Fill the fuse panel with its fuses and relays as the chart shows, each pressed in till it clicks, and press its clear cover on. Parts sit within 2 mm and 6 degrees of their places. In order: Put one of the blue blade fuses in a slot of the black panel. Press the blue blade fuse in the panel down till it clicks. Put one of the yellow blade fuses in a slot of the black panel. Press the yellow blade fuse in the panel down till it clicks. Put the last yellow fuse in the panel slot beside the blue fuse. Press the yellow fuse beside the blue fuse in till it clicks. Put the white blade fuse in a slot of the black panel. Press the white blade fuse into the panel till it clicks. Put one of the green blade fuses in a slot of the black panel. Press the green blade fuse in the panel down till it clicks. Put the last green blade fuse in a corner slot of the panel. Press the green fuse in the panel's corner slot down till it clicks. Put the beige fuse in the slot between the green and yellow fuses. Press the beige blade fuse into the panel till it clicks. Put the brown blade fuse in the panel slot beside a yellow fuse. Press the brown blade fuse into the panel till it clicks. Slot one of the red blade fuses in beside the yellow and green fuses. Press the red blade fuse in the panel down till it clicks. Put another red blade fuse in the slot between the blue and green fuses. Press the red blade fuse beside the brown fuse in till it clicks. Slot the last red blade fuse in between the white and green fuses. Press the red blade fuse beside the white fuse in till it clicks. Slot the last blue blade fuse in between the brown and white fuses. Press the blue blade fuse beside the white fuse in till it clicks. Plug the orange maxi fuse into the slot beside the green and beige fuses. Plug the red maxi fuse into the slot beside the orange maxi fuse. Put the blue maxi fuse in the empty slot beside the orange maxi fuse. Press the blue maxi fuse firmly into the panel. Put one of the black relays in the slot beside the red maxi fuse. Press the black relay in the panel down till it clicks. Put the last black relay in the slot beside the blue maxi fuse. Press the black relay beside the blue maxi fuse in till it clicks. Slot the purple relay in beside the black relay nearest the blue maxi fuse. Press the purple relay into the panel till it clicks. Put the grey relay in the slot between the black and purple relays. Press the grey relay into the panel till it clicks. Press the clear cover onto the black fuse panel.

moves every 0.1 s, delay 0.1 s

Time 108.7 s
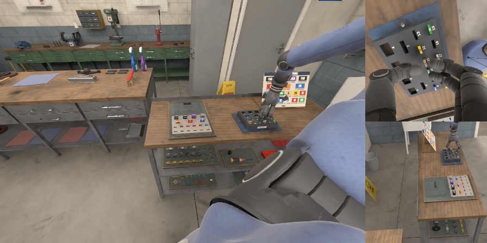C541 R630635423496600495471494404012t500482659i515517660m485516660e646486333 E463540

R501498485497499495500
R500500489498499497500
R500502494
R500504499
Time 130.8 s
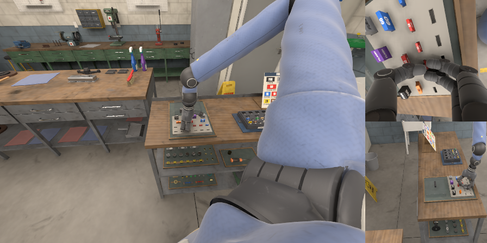C541 R507645408498598522472520406000t500489658i515509660m485506658e592492382 E463540

R501472496
R505467498
R517474500499500500500
R530484503498500500500
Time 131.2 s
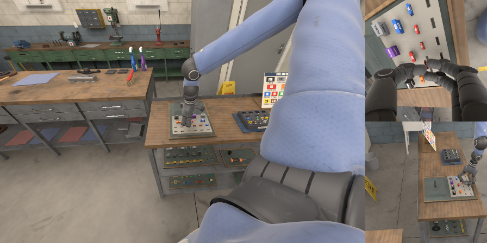C541 R510633408498598521472520406000t500489658i515510660m485506658e601488376 E463540

R541493505498500500500
R545497505498500500500
R545498504498501499500
R541498504498501499500
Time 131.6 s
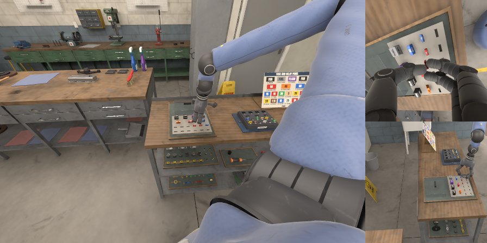C541 R526632410496598518472516406000t500489658i515510660m485506658e617494369 E463540

R538498503498500499500e532512479
R539499503498500499500i500495497e519490476
R541498504498500499500e507471474
R545497504498501499500e504467473
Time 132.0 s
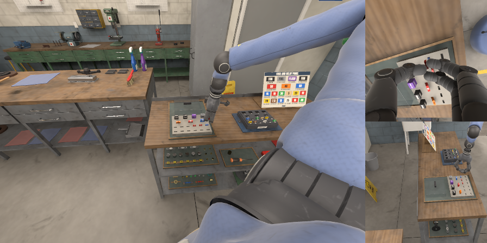C541 R543632412496599515472513405000t500489658i515510660m485506658e632497359 E463540

R551497505498501500500e511479471
R555498505497500500500e517490472
R557499506497500500500e517494475
R556498506497500500500
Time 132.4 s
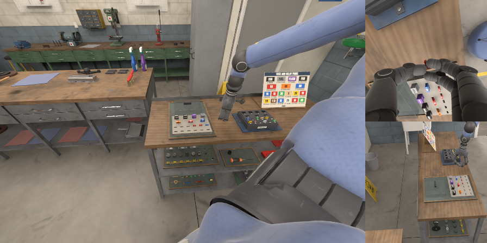C541 R569632415496599510471508405000t500489658i515510660m485506658e638486343 E463540

R555498506497501499500
R555498505497501499500
R556498505498500499500
R556497505498500500500
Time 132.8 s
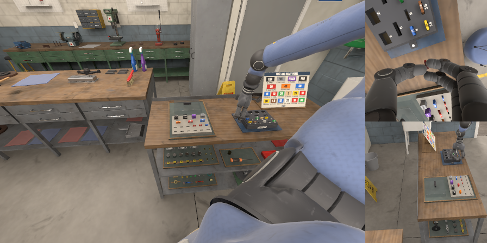C541 R593632419496600505471504404000t500489658i515510660m485506658e642482335 E463540

R556498505497500500500
R555498506497500499500t500502499
R556498506497500499500
R556498505497501499500e498501503
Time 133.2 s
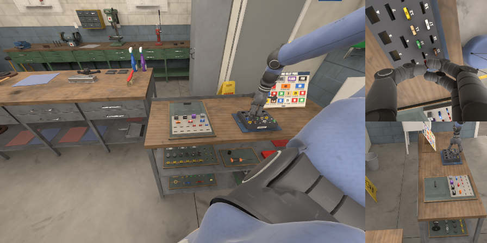C541 R617632422495600501471499404000t500489659i515510660m485506658e643481331 E463540

R556498505498501500500e497502506
R553498505498500500500e499505508
R546499504498500499500
R536503503498500499500
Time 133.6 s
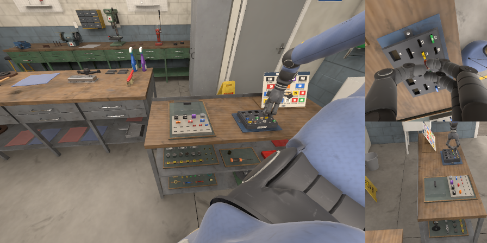C541 R640632425495600497470495405000t500489659i515509660m485506658e642481333 E463540

R522509501
R510511500
R503506499
hold
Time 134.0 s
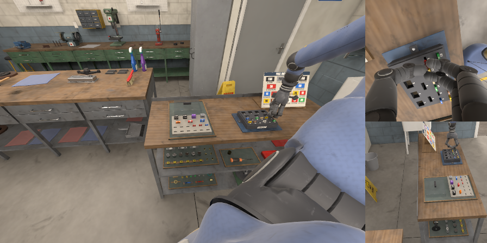C541 R646636425495600495470494405000t500489659i515509660m485506658e643484335 E463540

hold
hold
hold
hold
R499499499
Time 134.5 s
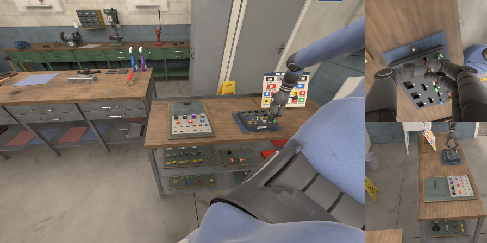C541 R646636426495600496470494405000t500489659i515509660m485506658e643484335 E463540

hold
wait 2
Rt500504498i500493496m500498499
Rt500506496i500492495m500496498
hold
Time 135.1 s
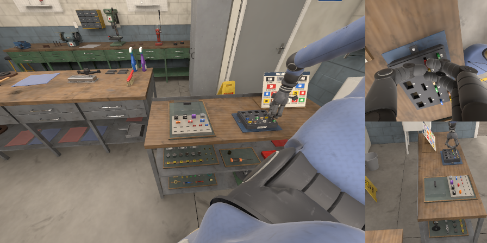C541 R646636426495600496470494405000t500489659i515509660m485504658e643484335 E463540

Rt500507496i500491495m500497499
hold
hold
R500499499503500498500
R500501498507500496500
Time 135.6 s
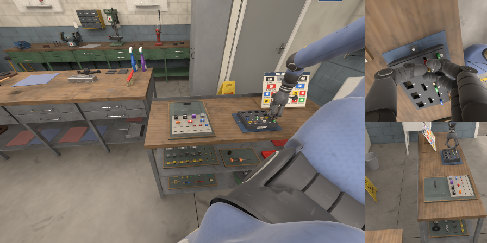C541 R646636426496600497470496405000t500489659i515509660m485503658e643484334 E463540

R500501498506500496500
R500501498
R500502499
R500502499
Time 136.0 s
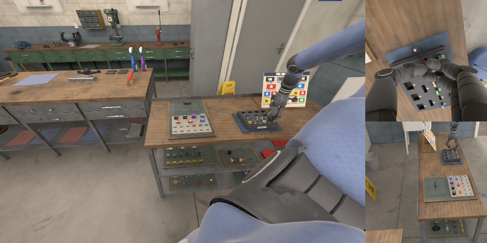C541 R646638426500600502470502405000t500489659i515509660m485503658e644483332 E463540

R500501499
R499501499
hold
hold
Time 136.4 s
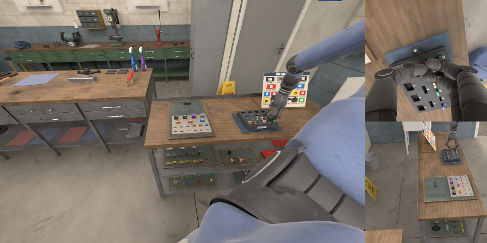C541 R646638426500600502470502405000t500489659i515509660m485503658e644484333 E463540

Rt500503499i500495498m500499500
R500501498t500501500i500499500m500499500
Rt500498500i500502500m500502500
Rt500497500i500503500m500503500
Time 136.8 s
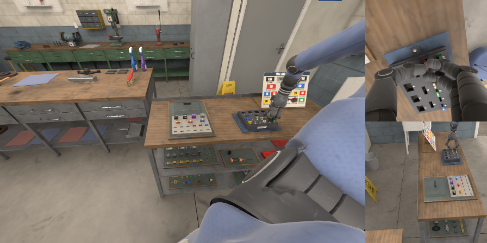C541 R646639426500600502470502405000t500489659i515510660m485503658e644484333 E463540

Rt500495500i500505500m500505500
Rt500494500i500506500m500510501
Rm500510501
Rm500508502
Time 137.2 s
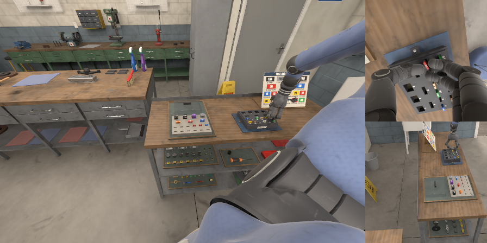C541 R646639426500600502470502405008t500483659i515516660m485512659e644484333 E463540

hold
hold
Rm500502501
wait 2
R499493499
R499489498499500500500m500502501
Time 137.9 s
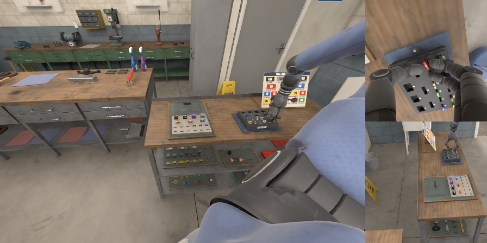C541 R646639426500600502470502405012t500482659i515517660m485516660e644484333 E463540

R500489497497500500500m500501500
R500492495495499500500m500499500
R501495489493499499500m500499500
R501497484493499499500
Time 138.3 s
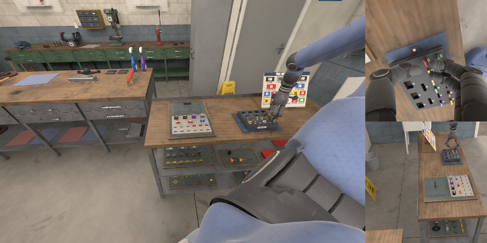C541 R646635424500600497471497404012t500482659i515517660m485517660e641481335 E463540

R500499488
R500501494
R500503499
R500504500
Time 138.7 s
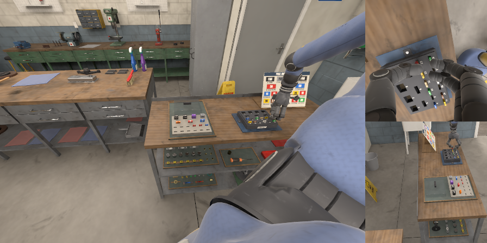C541 R647636420501600492472493404012t500482659i515517660m485516660e640481336 E463540

R499504500
R499504500
R499505500
R500507499
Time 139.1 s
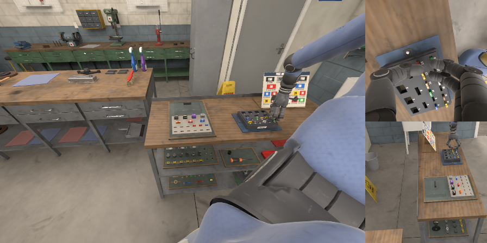C541 R647637421501600492472493404010t500484657i515517660m485516660e641482336 E463540

R500508498499500500500t500497503
R500509497
R500510497t500494506
R500512497t500493507
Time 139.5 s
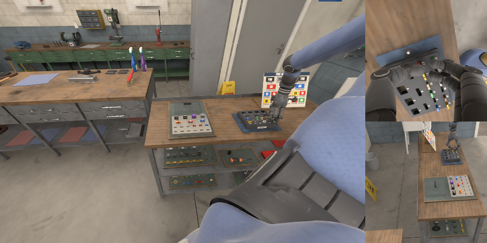C540 R647638422501600492472493404008t500486654i515517660m485516660e641483338 E463540

R499514497t500492508
R500516496t500491510
R500514497t500490510
Rt500489510i500501502
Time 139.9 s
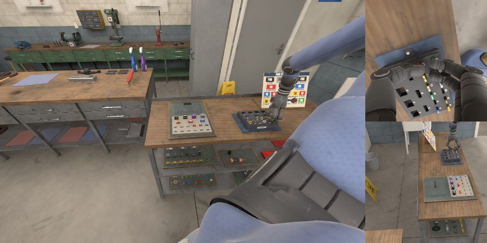C540 R647640423501600493471494404008t500486654i515516658m485516660e642485339 E463540

Rt500488511i500501503
Rt500488512
R500512497t500487513
R499505497t500486513i500502504
R497496497t500485513
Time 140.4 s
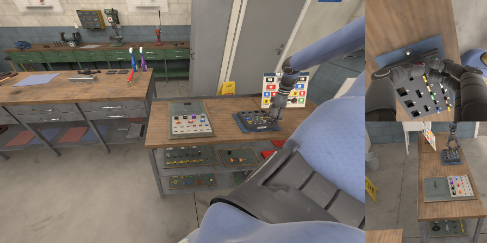C540 R648639423502600493471494404008t500486656i515516659m485516660e642484339 E463540

R487487497t500484511i500501501
R475481496500500501500t500486508i500499499
R461484495t500493503i500499498
R452490494501500500500t500507494
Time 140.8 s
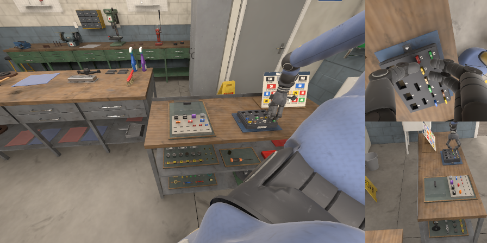C541 R640634421501600493471493404024t500470668i515517661m485516660e639479334 E463540

R447497494501500500500t500511491
R446499495502500501500t500510492
R446500495
R446500494501500501500
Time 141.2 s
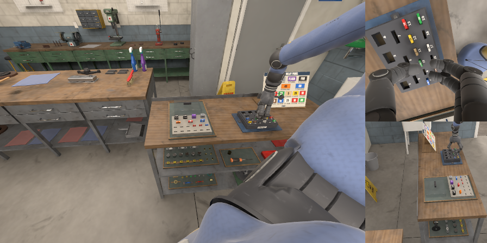C541 R617633419501600495471496404013t500480660i515517660m485516660e639479336 E463540

R445499494502500501500t500501499
R445498494
R446498494501500501500
R445500495502500501500e493511519
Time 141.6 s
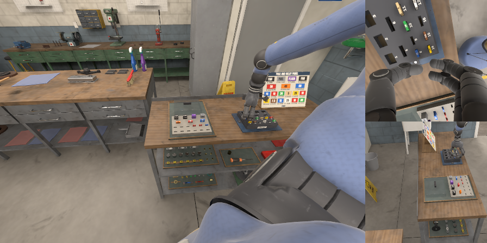C541 R593633417501600497471498404012t500482658i515517660m485516660e637482341 E463540

R446500495
R446499495502499501500
R445498495
R445499494501500501500
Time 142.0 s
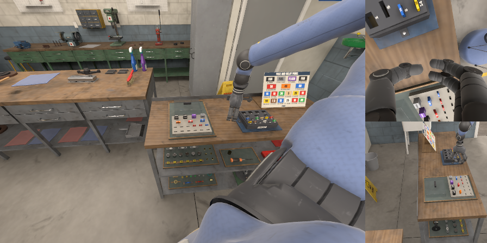C541 R570633415501600500472500404012t500482658i515517660m485516660e632485350 E463540

R446499495502500501500e479508527
R446499495
R446498494502500501500
R446499494
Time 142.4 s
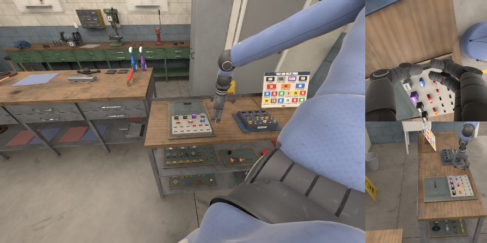C541 R546633413500600502472502404012t500482658i515517660m485516660e621486361 E463540

R447499494502500501500
R448500495
R455506496
R465513497501500501500
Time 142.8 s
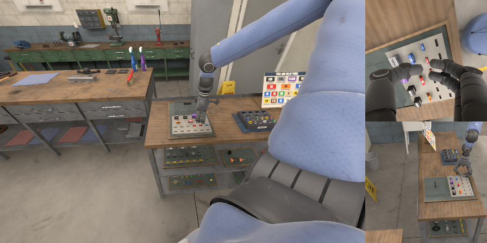C541 R524634410501600504472504404012t500482658i515517660m485516660e603484372 E463540

R481516498
R493515499
R500508499
hold
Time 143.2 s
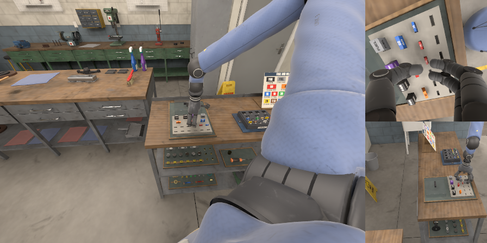C541 R517641410501600505472505404012t500482658i515517660m485516660e597486376 E463540

hold
R499499499
hold
R500499499
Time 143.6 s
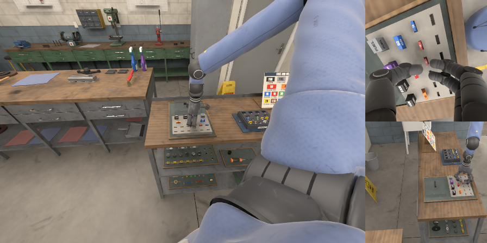C541 R517641410500600505472505404012t500482658i515517660m485516660e597486376 E463540

hold
hold
R500498498
R500498498
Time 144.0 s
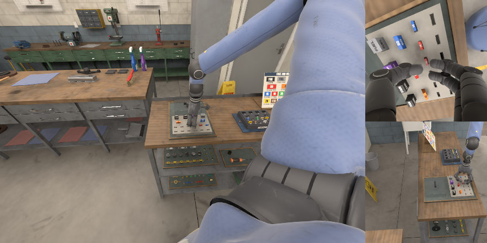C541 R517641410500600505472505404012t500482658i515517660m485516660e597486376 E463540

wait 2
R500501499
R500504499
R500507499
R500508499
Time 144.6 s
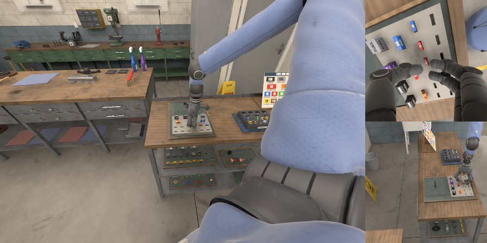C541 R517642410500600505472505404012t500482658i515517660m485516660e597487377 E463540

R500506498
R500504497
hold
hold
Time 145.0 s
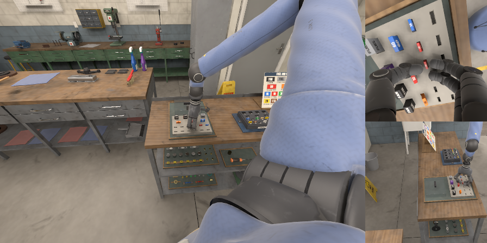C541 R517646409500600505472505404012t500482658i515517660m485516660e596489378 E463540

Rt500504500i500496500m500496500
Ri500495500m500495500
Rt500504500i500495500m500495500
Rt500504500i500495500m500495500
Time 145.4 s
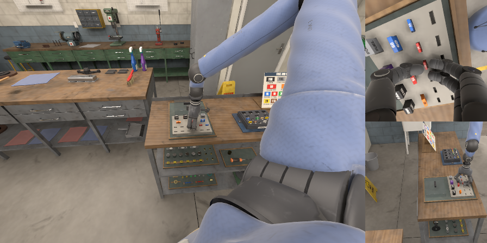C541 R517646409500600505472505404005t500485658i515513660m485513660e596489378 E463540

Ri500495500m500495500
Rt500504501i500495500m500495500
Rt500504500
Rt500500499i500499499m500499499
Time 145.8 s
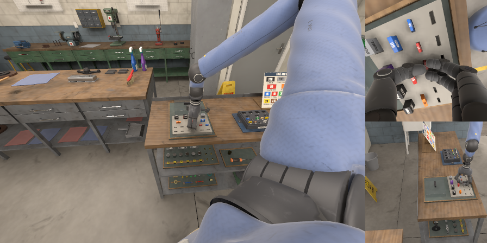C541 R517646409500600505472505404000t500488659i515509661m485507660e596489378 E463540

Rt500502497i500498498m500499498
Ri500497497
Rt500504498i500496498m500498499
R499497499
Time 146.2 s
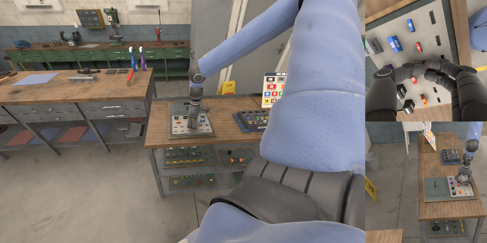C541 R517646409500600505472505404000t500488658i515509660m485506659e596489378 E463540

R499491498
R500484497
R501474497
R504469499
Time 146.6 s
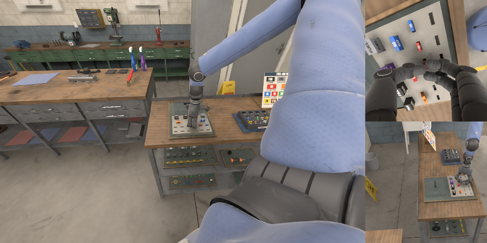C541 R517642409500600505472505404000t500489659i515509660m485505658e597487377 E463540

R514474500e519492484
R527483502499500500500e528499483
R539491504e537508482
R548496505499500501500e542512479
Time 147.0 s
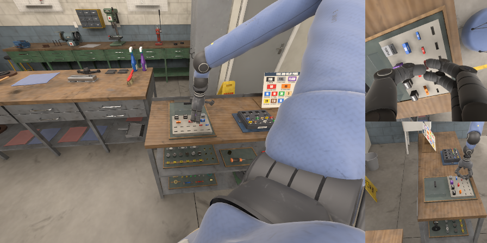C541 R524632410499600505472504404000t500489659i515509660m485505658e607483370 E463540

R552499505e542513477
R553498505499501500500
R553498505498501499500
R553498506498500499500
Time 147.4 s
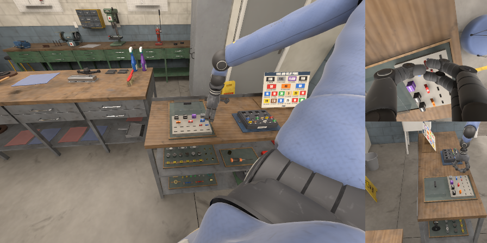C541 R547632413497600502471501404000t500489659i515509660m485505658e629489356 E463540

R554498506e522499477
R554498505499501500500e517495477
R554498505499501500500
R554498505499500500500
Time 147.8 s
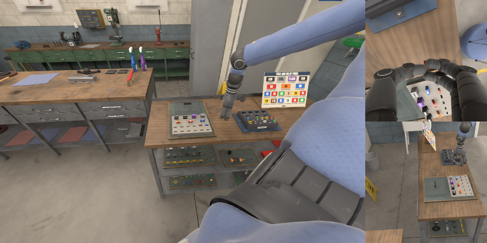C541 R568632416496600500471499404000t500489659i515509660m485505658e636488348 E463540

R554498506498500499500
R554498506
R553498506499501500500
R552498504499501500500
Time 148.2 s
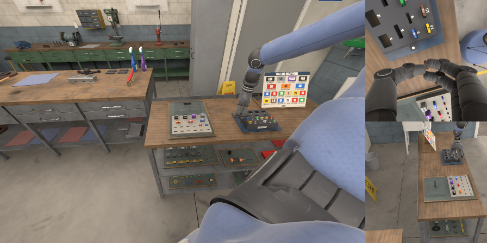C541 R594632420496600497471496404000t500489659i515509660m485505658e641485338 E463540

R546499504499500500500
R536501503499500500500
R522507501
R511511500
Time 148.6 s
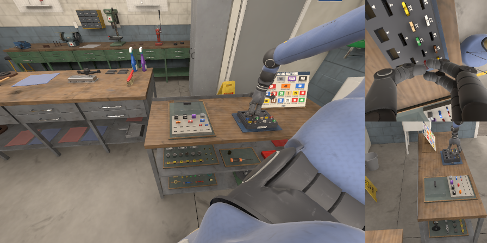C541 R612633422494600495470494405000t500489659i515509660m485505658e643485336 E463540

R503507499
R500501499
hold
hold
